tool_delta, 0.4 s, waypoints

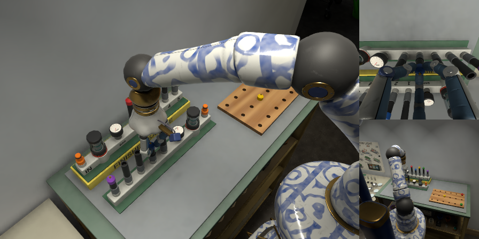R -80 648 450, -1 100 0, -96 -1 -29, 14, tips 0 -14 145, 14 8 145, -13 8 145. Base. Camera 770, -1 77 64, 100 1 0

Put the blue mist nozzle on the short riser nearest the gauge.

R500499499501500500508t500494500i504503500m495503500
